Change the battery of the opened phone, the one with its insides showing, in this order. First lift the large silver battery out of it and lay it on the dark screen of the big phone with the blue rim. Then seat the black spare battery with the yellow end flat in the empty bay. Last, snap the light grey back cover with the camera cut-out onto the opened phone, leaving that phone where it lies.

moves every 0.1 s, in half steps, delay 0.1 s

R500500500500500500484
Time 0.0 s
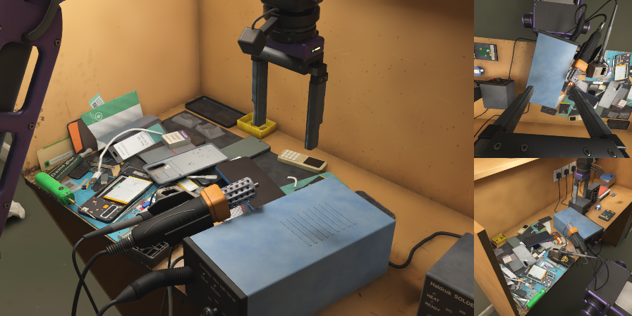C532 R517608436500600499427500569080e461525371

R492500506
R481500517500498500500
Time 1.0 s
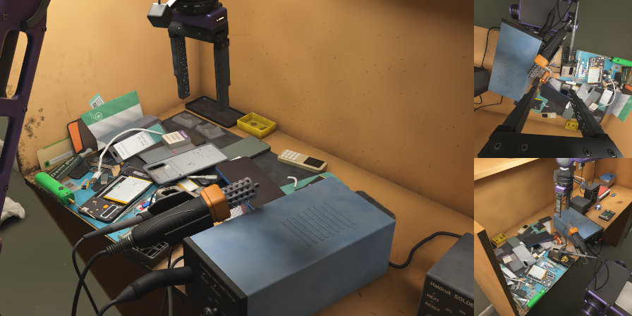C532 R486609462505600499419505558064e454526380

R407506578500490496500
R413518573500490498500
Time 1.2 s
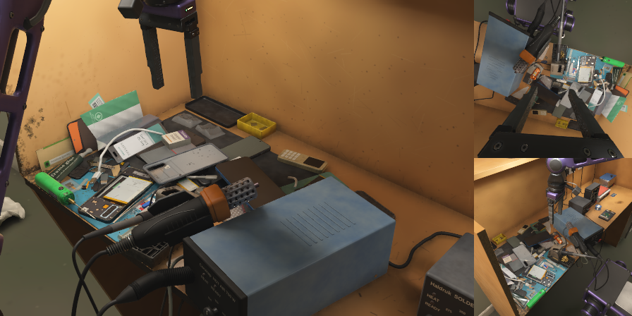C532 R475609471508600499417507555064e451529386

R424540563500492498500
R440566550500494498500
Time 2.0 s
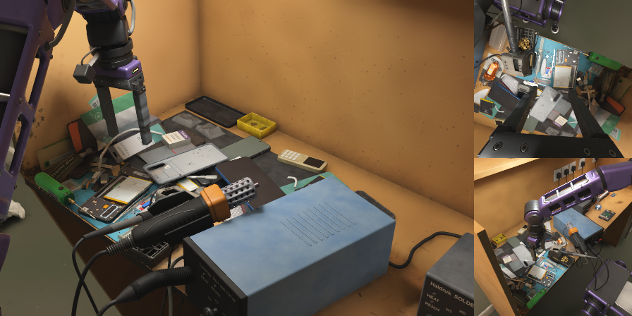C532 R453646490510600498414509550064e446545409

R479580517
R486554513
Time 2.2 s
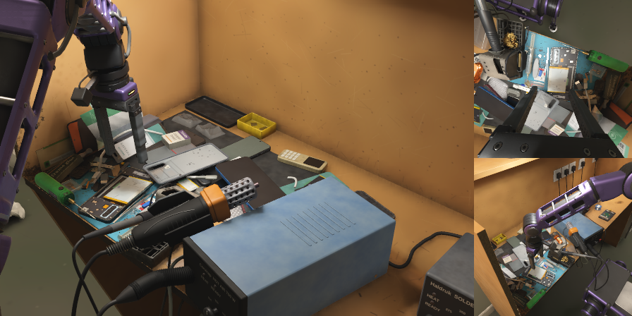C532 R451654492510600498414509550064e445551414

R492526506
R498510502
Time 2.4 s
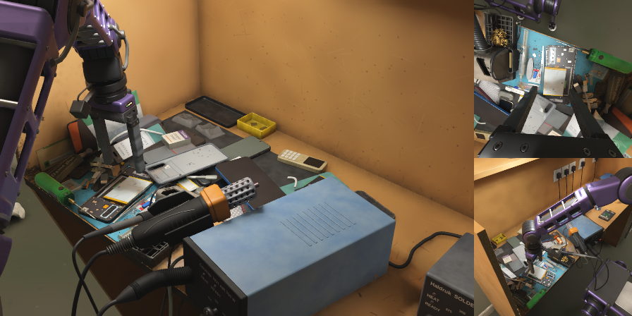C532 R449661494510600499414509550064e445554417

hold
hold
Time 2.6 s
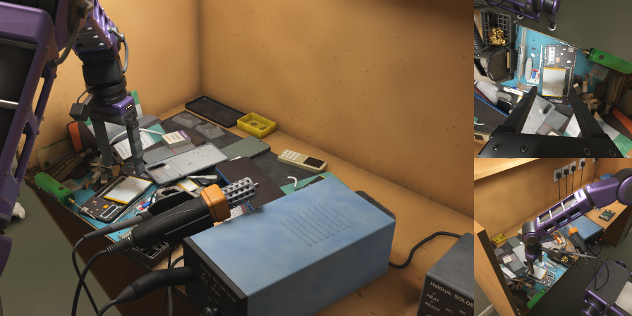C532 R449662494510600499414509550064e445555417

R500500500
R502510500
R502522500
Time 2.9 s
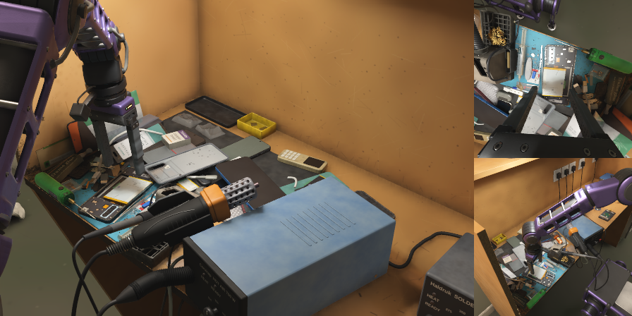C532 R449662494510600499414509550064e445555417

R504534500502500498500
R504542500
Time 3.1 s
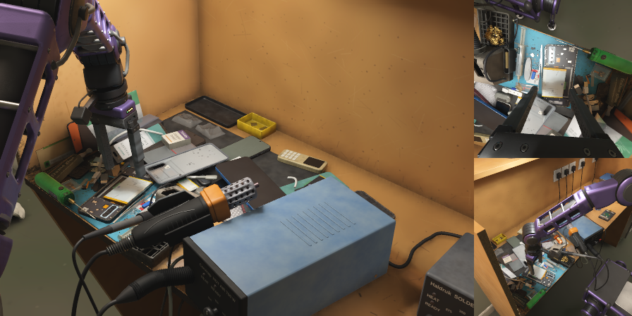C532 R449664494510600499414509550064e445556418

R502542498
R502532500500500498500
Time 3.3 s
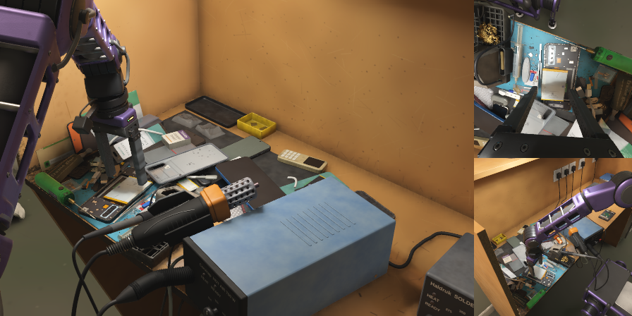C532 R450669494511599500414509550064e445558419

R500518500
R500510502
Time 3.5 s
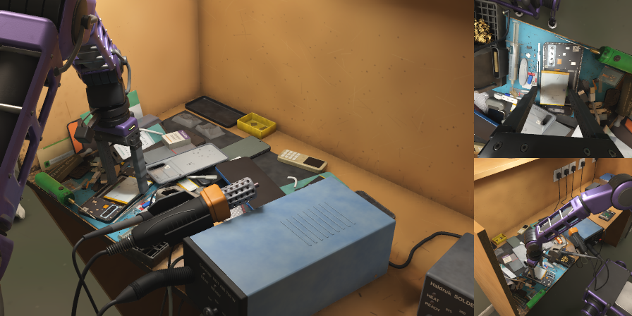C532 R450672493511599500414510550064e444560420

R500504500
hold
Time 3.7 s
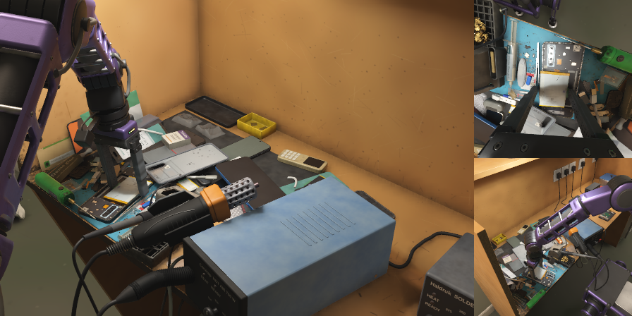C532 R450673494511599500414510550064e444560421

hold
hold
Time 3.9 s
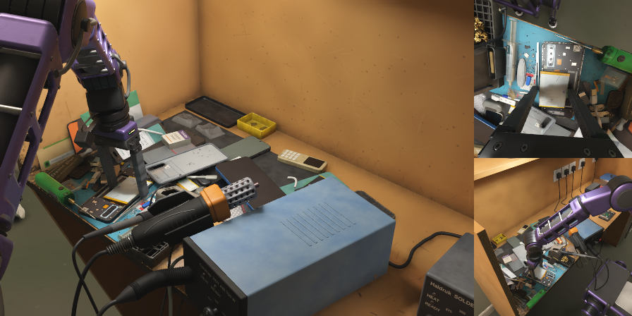C532 R450674494511599500414510550064e444560421

R500500500500500500460
R500500500500500500460
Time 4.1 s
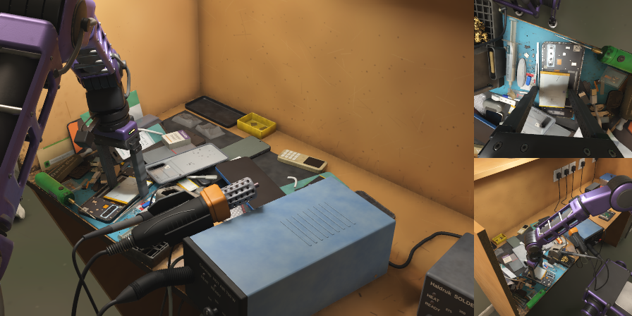C532 R450674494511599500414510550064e444560421

R500500500500500500460
R500500500500500500490
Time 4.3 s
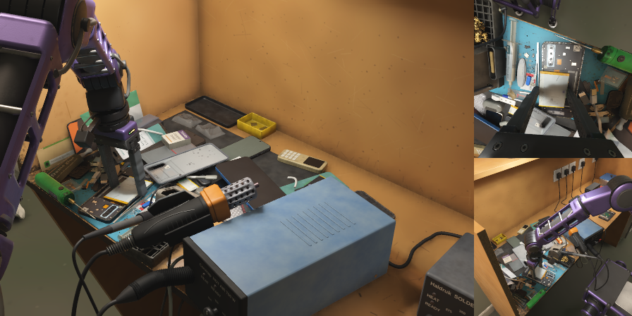C532 R450674494512599500414510550056e444560421

R500498500500500500490
R500490500500500500490
R502478500502498500500
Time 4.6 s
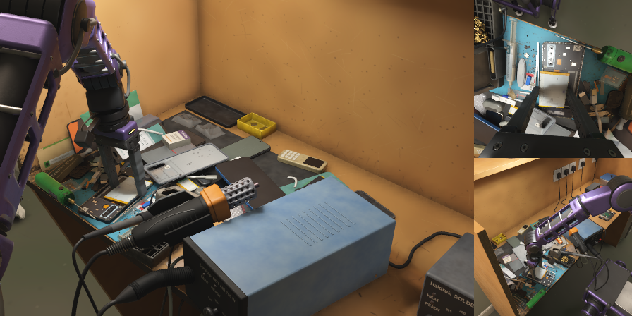C532 R450674494511599500414510550056e444560421

R512464500502494500500
R526454503500488502500
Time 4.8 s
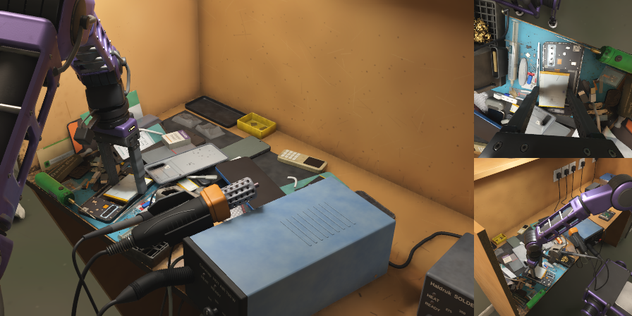C532 R450671494512599500414510549056e444559420

R549452512498476504500e543490482
R573454517498466504500e557500486
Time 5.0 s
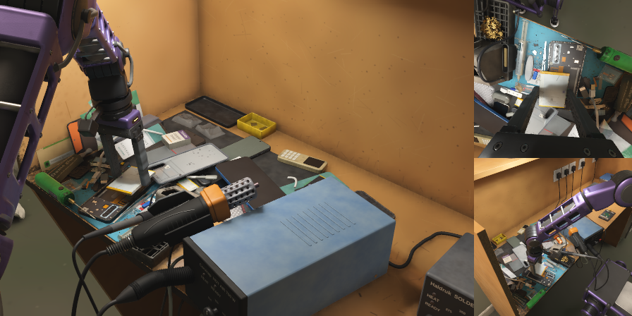C532 R452668494511599501412510547056e446556418

R593460522500458504500e564510487
R605470522502452504500
